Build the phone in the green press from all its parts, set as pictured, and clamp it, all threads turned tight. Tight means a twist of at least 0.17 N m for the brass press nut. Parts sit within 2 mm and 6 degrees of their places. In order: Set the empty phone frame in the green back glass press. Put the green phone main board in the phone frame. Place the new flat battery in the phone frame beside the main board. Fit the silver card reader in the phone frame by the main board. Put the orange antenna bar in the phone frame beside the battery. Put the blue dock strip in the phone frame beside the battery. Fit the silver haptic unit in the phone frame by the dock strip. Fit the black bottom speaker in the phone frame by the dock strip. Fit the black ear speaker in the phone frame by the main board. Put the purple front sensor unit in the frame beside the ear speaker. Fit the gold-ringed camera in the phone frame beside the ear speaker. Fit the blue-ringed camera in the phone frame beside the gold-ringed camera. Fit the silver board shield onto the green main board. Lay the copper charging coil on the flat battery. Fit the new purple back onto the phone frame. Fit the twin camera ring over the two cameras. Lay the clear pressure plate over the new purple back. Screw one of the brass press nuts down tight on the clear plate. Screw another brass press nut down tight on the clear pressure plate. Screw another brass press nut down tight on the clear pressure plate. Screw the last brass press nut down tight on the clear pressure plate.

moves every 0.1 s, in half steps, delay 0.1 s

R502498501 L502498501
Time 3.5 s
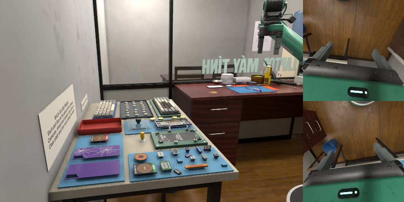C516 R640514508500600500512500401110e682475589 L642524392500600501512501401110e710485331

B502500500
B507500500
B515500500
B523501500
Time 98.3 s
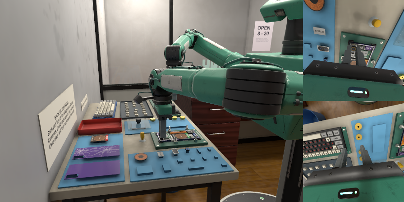C516 R525566497499600500516500401036e562495581 L509585429500600500484500599012e549522346

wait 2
L502498499
hold
L502500499
hold
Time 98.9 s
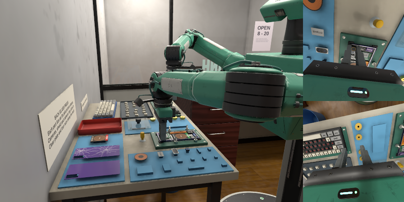C516 R525566497499600500516500401036e562495581 L509587429500600500484500599012e549523345

L502500499
L502500499
hold
L502498499500500500504
hold
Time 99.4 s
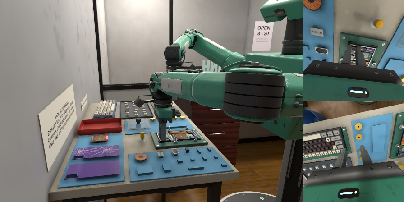C516 R525566497499600500516500401036e562495581 L509587429500600500484500599012e549523346

hold
L502492499
L504486499
L504488499
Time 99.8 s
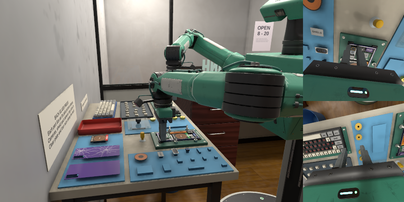C516 R525566497499600500516500401036e562495581 L509587429500600500484500599016e549523346

hold
hold
L500500500500500500484
L502502501
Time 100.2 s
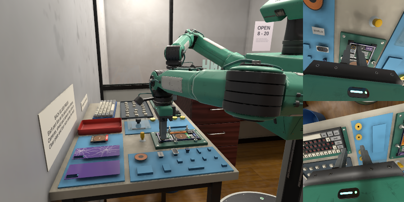C516 R525566497499600500516500401036e562495581 L509585429500600500484500599016e549522346

L502504501
L502504501
L502508499
L504514499
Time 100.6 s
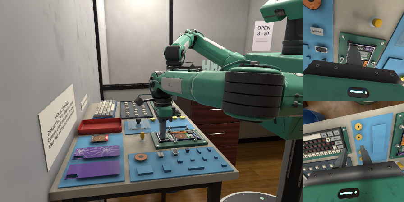C516 R525566497499600500516500401036e562495581 L509587430500600500484500599000e549523346

L504516499
L503520497
L503524497
L503526497
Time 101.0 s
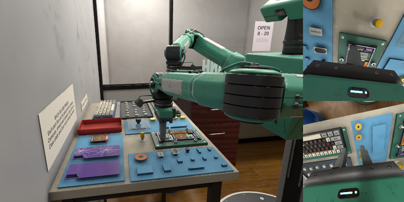C516 R525566497499600500516500401036e562495581 L509588430499600501484499599000e549524346

hold
hold
L504516499
L504504499
L504496499
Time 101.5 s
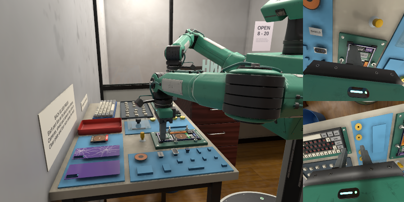C516 R525566497499600500516500401036e561495581 L509588430499600500484499599000e549524346

L504488499e501490502
L502484506
L500484516
L497490528
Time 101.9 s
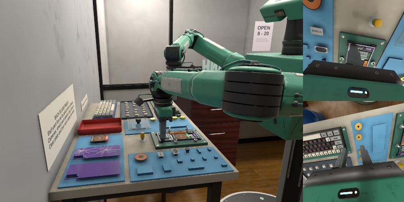C516 R525566497499600500516500401036e562495581 L509586430500600500484500599000e549522346

L494492533
L495494535
L497498534
L498502523
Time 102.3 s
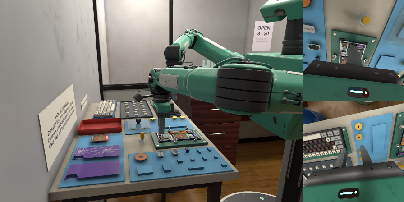C516 R525566497499600500516500401036e562495581 L508584437500600500484500599000e546522352

L499504513
L499506504
L500506500
L502506499
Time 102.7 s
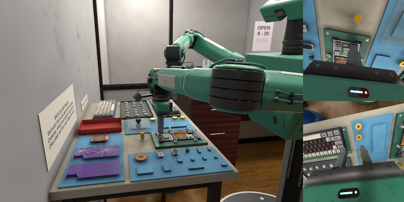C516 R525566497499600500516500401036e562495581 L507585440500600500484500599000e545523356

L502506499
L504506499
L503504497
L504502499
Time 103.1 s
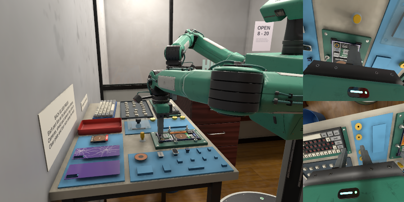C516 R525566497499600500516500401036e562495581 L507587441500600500484500599000e545524356

L505500503
hold
L505500503
Le499494504
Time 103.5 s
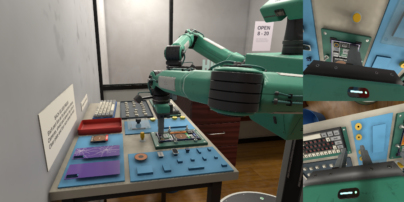C516 R525566497499600500516500401036e562495581 L508587441500600500484500599000e545524356

hold
L502492499
L502488499
L501488498
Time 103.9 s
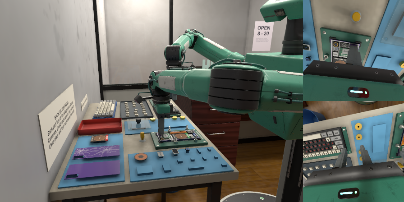C516 R525566497499600500516500401036e562495581 L508587441500600500484500599000e545523356

hold
hold
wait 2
L502488499
L503476497
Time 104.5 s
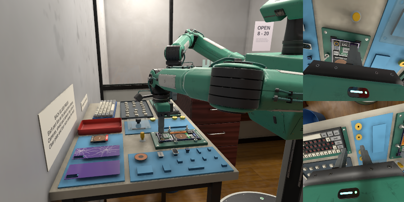C516 R525566497499600500516500401036e562495581 L508586441500600500484500599000e545522356

L510470489
L519472476500498500518
L534480458
L546490440501498502500
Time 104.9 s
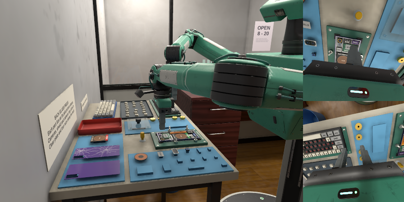C516 R525566497499600500516500401036e562495581 L510581439500600500484500599002e546520354

L552498432500496500500e537496428
L554498430e541494429
L556498429500498500500e544496432
L556500429500498500500
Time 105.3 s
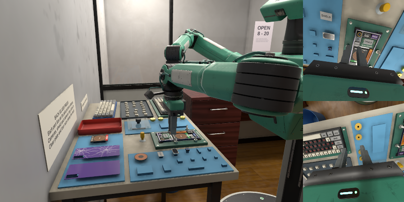C516 R525566497499600500516500401036e562495581 L519580426500600500482500598018e553519339

L549500437
L540504448499498498500
L526512466
L512524484500498500500
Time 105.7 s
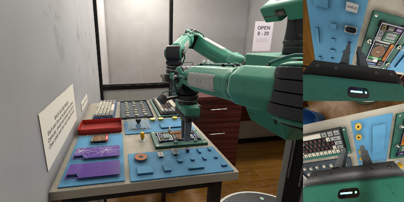C516 R525566497499600500516500401036e562495581 L529580412499600501481499598018e562519326

L505526495
L502522499
L502512501
hold
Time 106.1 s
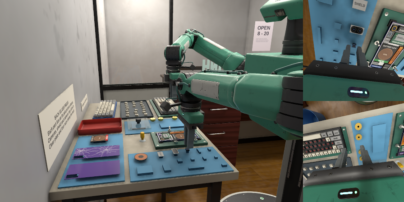C516 R525566497499600500516500401036e562495581 L530585410499600501480499598018e564522324

L502498499
hold
hold
L502508499500504500500
L502516499500508500500
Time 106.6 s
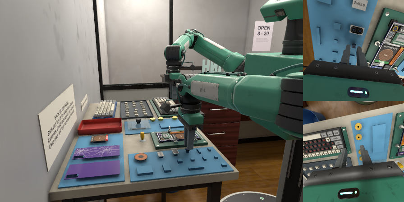C516 R525566497499600500516500401036e562495581 L530586410499600501480499598018e564523324

L502512499
hold
hold
L502500499500500500497
hold
